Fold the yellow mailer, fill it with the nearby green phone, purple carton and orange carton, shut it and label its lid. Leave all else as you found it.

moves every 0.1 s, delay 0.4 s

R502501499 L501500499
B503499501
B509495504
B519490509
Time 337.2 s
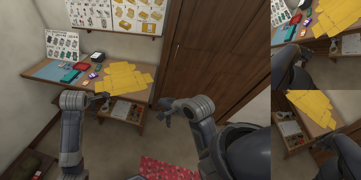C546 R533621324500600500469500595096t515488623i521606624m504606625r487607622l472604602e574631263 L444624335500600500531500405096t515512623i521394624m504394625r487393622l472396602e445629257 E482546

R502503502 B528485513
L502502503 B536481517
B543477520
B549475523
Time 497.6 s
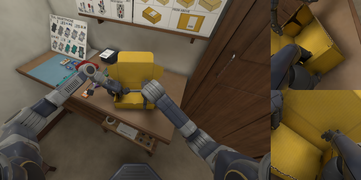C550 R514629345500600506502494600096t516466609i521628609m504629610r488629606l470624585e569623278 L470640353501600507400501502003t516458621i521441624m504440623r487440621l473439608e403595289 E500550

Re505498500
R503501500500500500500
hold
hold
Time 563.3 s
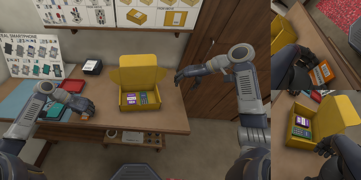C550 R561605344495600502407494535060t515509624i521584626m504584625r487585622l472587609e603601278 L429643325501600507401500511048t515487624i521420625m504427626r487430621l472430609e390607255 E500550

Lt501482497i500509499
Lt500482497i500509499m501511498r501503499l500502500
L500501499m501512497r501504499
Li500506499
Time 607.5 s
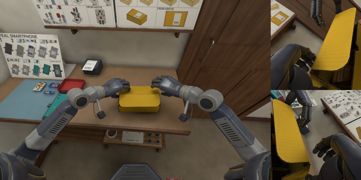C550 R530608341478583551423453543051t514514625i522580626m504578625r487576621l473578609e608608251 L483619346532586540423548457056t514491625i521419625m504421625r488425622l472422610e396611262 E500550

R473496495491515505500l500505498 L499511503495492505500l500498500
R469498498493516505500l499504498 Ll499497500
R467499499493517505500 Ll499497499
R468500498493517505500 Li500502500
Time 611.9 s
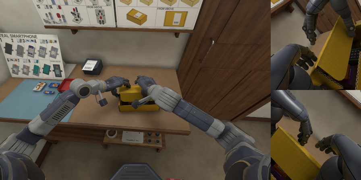C550 R506615345486593535464463586089t514495624i521599626m504599625r487599622l472599605e591610282 L482622350529592524428538442056t516486624i520413625m504419625r488422622l472420609e395605272 E500550

R501501495 L507511497493509512500
R501497490t499506501 L506511496495507510500
R503489486t498506501
R509479483500499500500e508493501 L504510495496504506500
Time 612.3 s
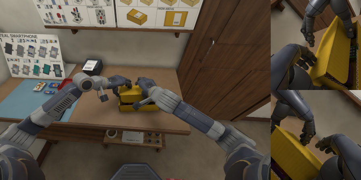C550 R506617345486593534464463586089t516495624i521599626m504599625r487599622l472599605e592611280 L484622350522596515419527447058t516489625i518413625m504418625r488422622l472420609e396598281 E500550

R517472482499498500500t498501500i500498499m500497500r500496500l500504498e515487501 L504511496495505510500
R528477487498494499500t499497499i500490499m500488500r500488500l500498501e525484490 L505512497494505512500
R537487492497490497500t500496499i500490499m500488500r500488500e535482476 L505512497494504512500
R542494496496487497500t500496499i500488500m500488500r500488500l500496502e538480467 L503510497496503508500t501502500i502499500m500496500r500496500l500499500
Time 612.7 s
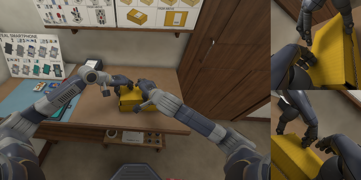C550 R507615340486593535464463586085t516499625i521599626m504599625r487599622l472599605e593611278 L485623350513599508414516451059t515490624i518414625m504418625r488422622l472420609e397593287 E500550

R544498498495486497500i500487500m500488500r500488500e535478463 Lm500495500r500491500l500491500
R544499498495486497500i500487500m500488500r500488500 Lm500494501
R543498498495486497500i500488500m500488500r500488500l500508496 Li501498501
R543498499495486497500t500506501i500499500m499500500r500496500l500503499 L499507497500500501500
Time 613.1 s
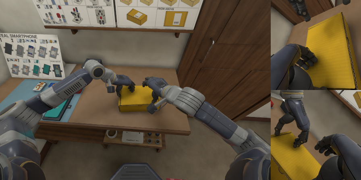C550 R520607335485594530454466582076t515497624i521589625m504588625r487588622l472598606e606603269 L485625349498600500410498456058t513491624i520416625m504419624r488422622l472420609e401587295 E500550

R542499499495486497500t501521501i500495499m500499499r500498500l500502499
R526499499497490498500t500507500i500495500m500496500r500497500l500495503
R508499499t500508499i500496500m500495500l501492504
Rt500508499i500498500m500496500l501491504
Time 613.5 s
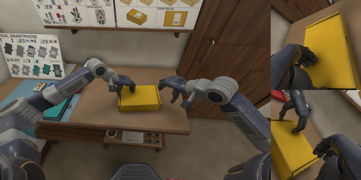C550 R540606334484597520436475572063t515496624i521574625m504574625r487573622l472601604e617595255 L485625349498600499410498456060t514491624i521415625m504417624r488413622l472411609e401587295 E500550

Rt500511500i500499500m500498500l501489503
Rt500512500l500489502
Rt500508499i500496499m500497499l500486501
Rt502523494i500487497m500493498l500486500
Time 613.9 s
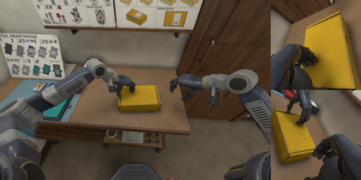C550 R549606334484598515427479565047t515509624i521570625m504571625r487570622l472595607e618593253 L485625349498600500410498456061t514491624i521415625m504416625r488413622l472411609e400587295 E500550

Rt500503500i500501500m500500501l500497500
Rt501510498i500497500m500498500l500495500 L500504497
Rt499492503i500508502m500504501 L500500497t501502500i501498500m500496501r500499500l500499500
L500496498t500503500i501497500r500498500
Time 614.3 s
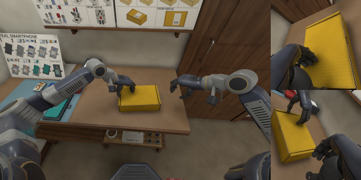C550 R549606334485598515427479565030t515523624i521567624m504568625r487569622l473579610e618593253 L485625349498600500410498456061t514491624i520415625m504416625r488413622l472411609e400587295 E500550

L499492498t500497500i500502500m500502500r500502500l500502500
L493486496t500487500i500511500m500512500r500511500l500511500e494490500
L485480493m500512500l500510500
L476475490t500489500i500512500m500512500r500512500l500507499
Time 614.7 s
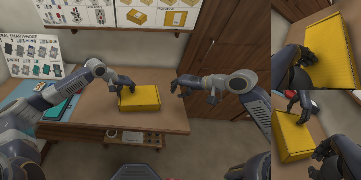C550 R549606333485598514427479565023t516529623i521566625m504568625r487569622l473573610e618593253 L485625348497600499410497456064t515492624i521413626m504414625r488412622l472410609e401586295 E500550

L472471488t500491500i500512500m500511500r500512500l500509499
L480480491t500492500i500506500m500505500r500506500l500510500
L492493496t500498500i500505500m500504500r500506500l500504500
Lt501500500i500501500m500501500l500503500
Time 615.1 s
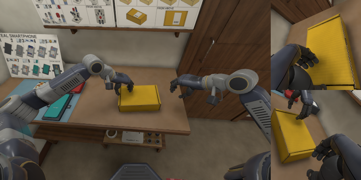C550 R549606333485598514427479565029t515525625i521569625m504569625r487569622l473572610e618593253 L481617346497600499410497456043t515482624i521423626m504424625r488422622l472421610e396582292 E500550

L500500500t501495499i500505499m500503499
Lt500498500i500501500m500501500
L499500500t500494499i500504499m500502500
L499501502501499498500t499501500i500499500m500500501e499498499
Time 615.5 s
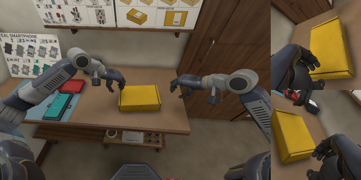C550 R549606333485598514427479565029t515525625i521569625m504569625r487569622l473572610e618593253 L474611344497600499410497456028t515475624i521432626m504432625r488432622l472429609e393581290 E500550

L499502507502497496500e496499496
L498503512503495494500m500499500e495502493
L496505516505493492500e495505491
L493506521506491490500e492504488
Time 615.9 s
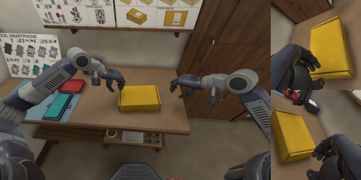C550 R549606333485598514427479565029t515525625i521569625m504569625r487569622l473572610e618593253 L474611344497600499410497456021t515471624i521435625m504434625r488433622l472431609e392580290 E500550

L490506524508489489500e491504486
L485505527510487488500e490505483
L480505529511486487500e490506481
L475504530512485487500e490507480
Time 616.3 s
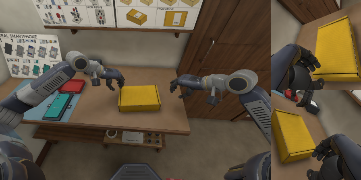C550 R549606333485598514427479565029t515525625i521569625m504569625r487569622l473572610e618593253 L473613351507600505415509448024t515473624i521434625m504433625r488433622l472431609e389582286 E500550

L469503529513484487500e491507479
L463503527514483488500e491507478
L458502524515482489500e492507478
L454501519515482490500e493507477
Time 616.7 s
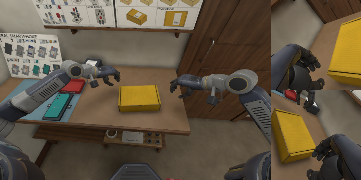C550 R549606333485598514427479565029t515525625i521569625m504569625r487569622l473572610e618593253 L467615365523595523431532436024t515473624i521434625m504433625r488433622l472431609e385584277 E500550

L452500514515482492500e495506479
L452500510515482493500e496506480
L453499505514484495500e497506482
L456499500513485496500e497505483
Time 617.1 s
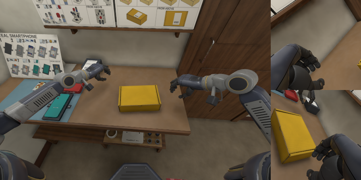C550 R549606333485598514427479565029t515525625i521569625m504569625r487569622l473572610e618593253 L450616377530582549457557430024t515473624i521434625m504433625r488433622l472431609e381586267 E500550

L461499497511487497500e498504485
L466499496509489498500e500505489
L473498495508491498500e500504491
L481499495506493499500e500503494
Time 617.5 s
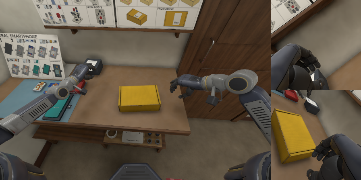C550 R549606333485598514427479565029t515525625i521569625m504569625r487569622l473572610e618593253 L428615382521566572481575437024t515473624i521434625m504433625r488433622l472431609e379589258 E500550

L488499497503496500500e500501497
L496500498501498500500e500500499
Le501501501
hold
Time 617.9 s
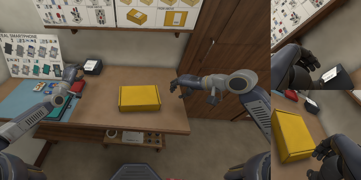C550 R549606333485598514427479565029t515525625i521569625m504569625r487569622l473572610e618593253 L414615381511555583493584446024t515473624i521434625m504433625r488433622l472431609e379590254 E500550

hold
L501509513
L502519527501501500500
L504522532
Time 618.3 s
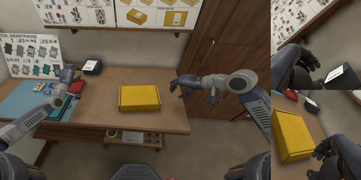C550 R549606333485598514427479565029t515525625i521569625m504569625r487569622l473572610e618593253 L412615380508553584495585447024t515473624i521434625m504433625r488433622l472431609e379590253 E500550

L504521530
L503514526e513500532
L503507523e512497529
L502502522
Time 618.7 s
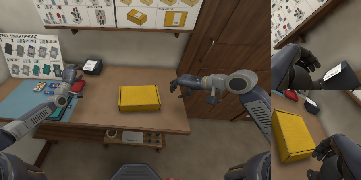C550 R549606334485598515427479565029t515525625i521569625m504569625r487569622l473572610e618593253 L412620389509553584494585448024t515473624i521434625m504433625r488433622l472431609e383591265 E500550

L502500519
L502499511
hold
hold
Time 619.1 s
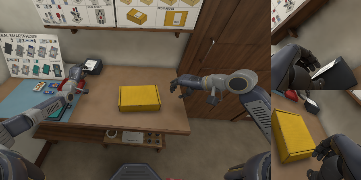C550 R549606333485598514427479565029t515525625i521569625m504569625r487569622l473572610e618593253 L414626400509553584494585448024t515473624i521434625m504433625r488433622l472431609e388590277 E500550

Lt500497500i500503500m500505500r500505500l500504500
Lt500496500i500504500r500506500l500505500
Li500504500m500505499r500506500l500505500
Lt500497500i500504500m500506499r500506500l500505500
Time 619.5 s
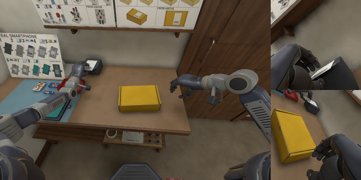C550 R549606333485598514427479565029t515525625i521569625m504569625r487569622l473572610e618593253 L414626405509553585494585448024t515473624i521434625m504433625r488433622l472431609e390590280 E500550

Lt500497500i500504500m500505500r500506500l500505500
Lt500497500i500504500r500506499l500505500
Lt500497500i500505500m500504500r500506499l500505500
Lt500496500i500505500m500505500r500505500l500505500
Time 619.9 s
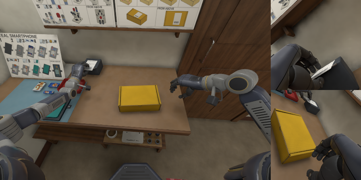C550 R549606333485598514427479565029t515525625i521569625m504569625r487569622l473572610e618593253 L414626405509553585494585448016t515469624i521438625m504439625r488440622l472436609e390590280 E500550

Li500505500m500505500r500503500l501505500
Lt500496500i500505500m500504500
Lt500499500i500502500m500501500r500502500l500504500
Lt500495499i499502499m500502499r500503500
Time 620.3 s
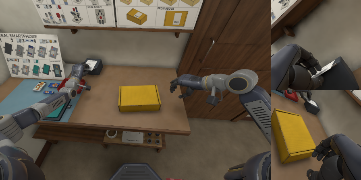C550 R549606333485598514427479565029t515525625i521569625m504569625r487569622l473572610e618593253 L414626405509553585494585448007t515466624i521443625m504444625r488447621l472442609e390590280 E500550

Lt501489497i499504498m500503498l500503500
Lt502486495i499506497m500504498r500502499
Lr501503498
Lt501488496i500507497m501506497r501504498l500502500
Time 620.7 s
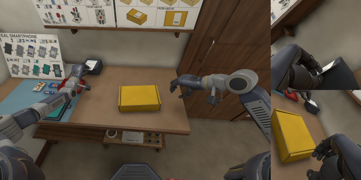C550 R549606333485598514427479565029t515525625i521569625m504569625r487569622l473572610e618593253 L414626405509552585494585448002t515464625i521447626m504447626r487449622l472448609e390590280 E500550

Lt501489496
hold
hold
R499500503499498499500 L499497491
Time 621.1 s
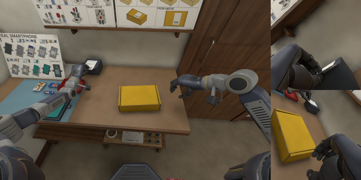C550 R549606333485598514427479565029t515525625i521569625m504569625r487569622l473572610e618593253 L414626405509552585494585448000t515461623i521448625m504447625r487450622l472451609e390590280 E500550

R499501507499495498500 L498493482
R499500507499494498500 L497489471e484499472
R499499506499494497500 L496484465t501488496m500503499r500501499
R498500507499494497500 L496481466
R498501509499494498500 L497476470
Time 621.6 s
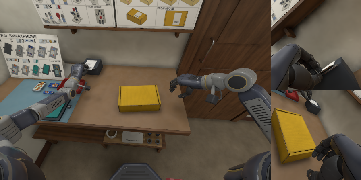C550 R549606335485598513425481563029t515525625i521569625m504569625r487569622l473572610e618592255 L414625401509553585494585448000t515460623i521448625m504449625r488451622l472451609e387591275 E500550

R499502509499494498500 L499467474e489494470
R499501509499494497500 L503460477e492494474
R499500508499494498500 L514466479e497501480
R499501507499494498500 L527477479501499500500e499501490
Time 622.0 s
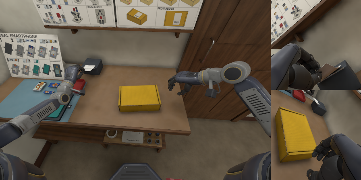C550 R548606339488599510418485556029t515525625i521569625m504569625r487569622l473572610e618589263 L412616387509553585494585448000t515459623i521448625m504449625r488452621l472451609e381591260 E500550

R499501508499494497500 L540488480e498495502
R498500509499494498500 L547497481501498500500e500496512
R498501509499494498500 L550501482501497500500
R498501508500494497500 L550501481501497500500
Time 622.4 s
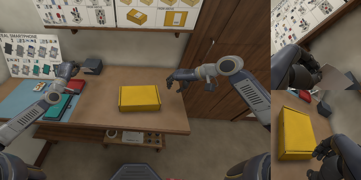C550 R548607343491599507413489548029t515525625i521569625m504569625r487569622l473572610e617586269 L418602378508552585495585448000t515459623i521448625m504449625r488452621l472451609e379590251 E500550

R498500507500495497500 L551501480501498500500
R498500507499495498500 L551501481501498500500
R498501508499494498500 L551501481501498500500
R498501508499494498500 L550500481501498500500e527523527
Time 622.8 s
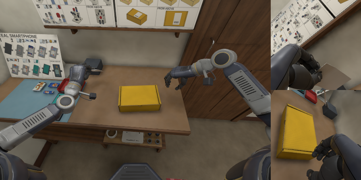C550 R547608347495600505408493540029t515525625i521569625m504569625r487569622l473572610e614583276 L440602369505551586497586449000t515459623i521448625m504449625r488452621l472451609e380591257 E500550

R498501508499494498500 L550500481501498500500e532524528
R498501508499494497500 L551501481501498500500e538527526
R498501508499494497500 L551500481502498500500e543527524
R498500508499494498500 L550500481502498500500e547524522
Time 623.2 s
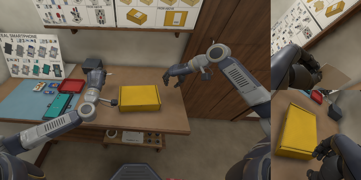C550 R546608351497600503405497531029t515525625i521569625m504569625r487569622l473572610e612581282 L462602361502550587499587450000t515459623i521448625m504449625r488452621l472451609e390601268 E500550

R498500508499494498500 L550500481501498500500e550521519
R497500508500494497500 L550500481501498500500e552517517
R497501507499494497500 L550501480502498500500e553513515
R497501507499495498500 L547501481502498500500e550507513
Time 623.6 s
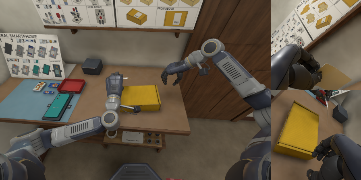C550 R546609355501600501403501522029t515525625i521569625m504569625r487569622l473572610e608578288 L485603353499548588500588452000t515459623i521448625m504449625r488452621l472451609e409613279 E500550

R498500504500497499500 L529500488e531502508
L509500495
L500499498
hold
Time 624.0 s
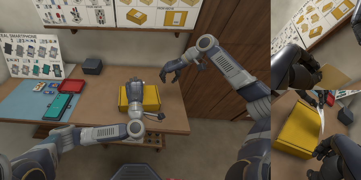C550 R545610359505600499401505513029t515525625i521569625m504569625r487569622l473572610e604575293 L507603345496547588502588453000t515459623i521448625m504449625r488452621l472451609e432619285 E500550

hold
hold
L499499500
hold
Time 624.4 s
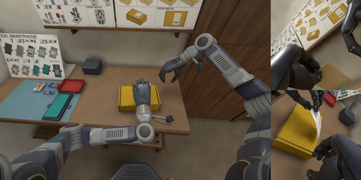C550 R545610359505600500401505513029t515525625i521569625m504569625r487569622l473572610e604575294 L509603344496546588502589454000t515459623i521448625m504449625r488452621l472452609e434619286 E500550

hold
L499499499
hold
hold
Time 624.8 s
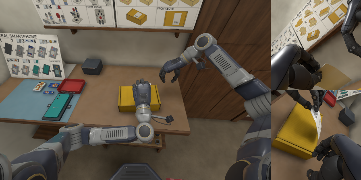C550 R545610359505600500401505513029t515525625i521569625m504569625r487569622l473572610e604575294 L509603344496546588502589454000t515459623i521448625m504449625r488452621l472452609e434619286 E500550

R487503498500498499500 L499510499
R474506497500495498500e488499512 L499520498
R469507496500494497500e486497514 L499523495
R472506496500495497500e486498513 L499521493
R483504497500497499500 L500520490
R495501498500499500500 L501520487e500504493
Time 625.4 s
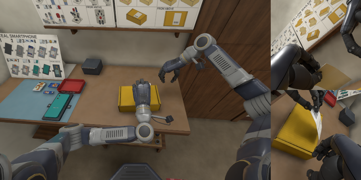C550 R541611359506600500401506510029t515525625i521569625m504569625r487569622l473572610e601575296 L509606344496546589502589454000t515459623i521448625m504449625r488452621l472452609e433620284 E500550

L501521487e500503494
R497500498 L500519489
R478503494 L499512494
R460508488
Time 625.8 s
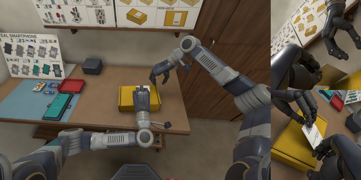C550 R532613358509600500400509504029t515525625i521569625m504569625r487569622l473572610e598575299 L509615342496546589502589454000t515459623i521448625m504449625r488452621l472452609e433622281 E500550

R459518487e486508508
R469526490
R484525494
R495521497 Lt501492497i499505498
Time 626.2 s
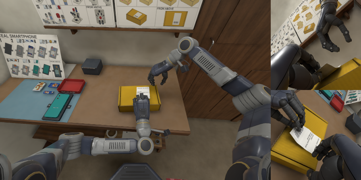C550 R525615356509600500400509504030t515525625i521569625m504569625r487569622l473572610e594577301 L509623338496546589502589454000t515459623i521448625m504449625r488451621l472452609e433623279 E500550

R500512499 L500498499t500497499i500502499m500501499
Lt500500499i500498501m500499500r500501499l500499500
Ri501504502 L499497499t500501500i500496501m500498500r500499499l500497500
L500496499t500501499i500495500m500496500r500497500l500496500
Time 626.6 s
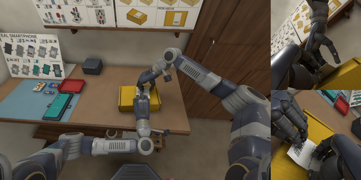C550 R514624353508600499400508504029t515525625i521568625m504569625r487570622l473572610e591581302 L510623338496547588502588453000t515460624i521449624m504448625r487450621l472452609e433623279 E500550

Ri501505502m500502501 Lt499502499i500495500m500495500r500496500l499495500
Ri500506502 L500497498t499503499i500494500m500492500r500491500l501491500
Ri500507502 L500496498t499503500i500495501r500491500l500490500
Lt499502500r500493501
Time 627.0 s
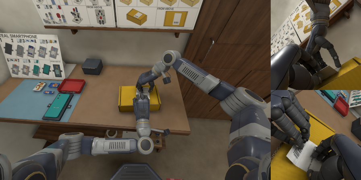C550 R514625353507600500400507504027t515525625i521566624m504568624r487570622l473572610e591582302 L510622338496547588502589454002t516464624i521447625m504447625r487449621l472450609e433623279 E500550

Ri500508502m500502502 Ll500495500
Li500499500
Ri500509502
Lt500498499
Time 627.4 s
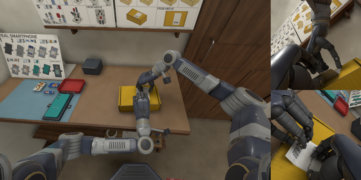C550 R514625353507600500400507504028t515524625i521566625m504569625r487570622l473572610e591582302 L510621338496546588502589454016t515470624i521440625m504439625r487440621l473440609e433623279 E500550

Rm500502502 L500499498t500497499
Ri500510502 L500499495
L500499491t500496499
Ri500511501 L500498489
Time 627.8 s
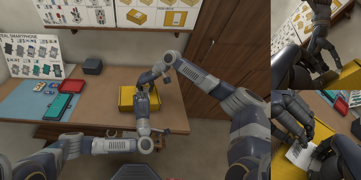C550 R514625353507600500400507504028t515524625i521567625m504569625r487570622l473572610e591582303 L510621338496546589502589454018t515472625i521439625m504439625r487438622l473436609e433623280 E500550

Ri500512501m499503502 L501497486t500494499
Rm499504501 L501498479t500494499e502502497
L502498475t500493499
L502497481
